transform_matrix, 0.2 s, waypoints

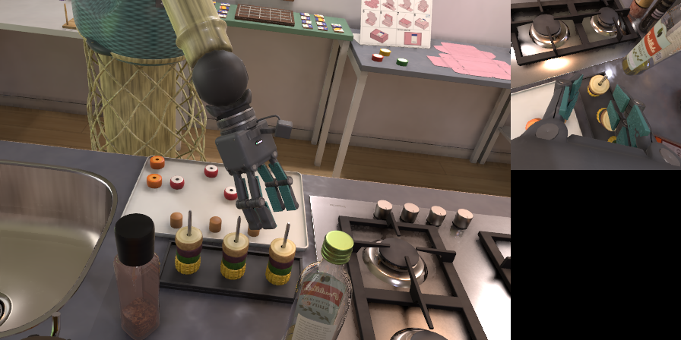R 1022 -88 134, 52 24 -82, 43 -90 1, 55. Base. Camera 1476 -419 592, -70 44 -56, 46 88 11
matrix: 0.740 0.426 0.520 1.022 0.353 -0.905 0.239 -0.088 0.572 0.007 -0.820 0.134; gripper: 0.055
base: 0.000 0.000 0.000

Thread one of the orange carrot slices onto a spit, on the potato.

matrix: 0.743 0.427 0.516 0.971 0.354 -0.904 0.239 -0.096 0.569 0.005 -0.823 0.129
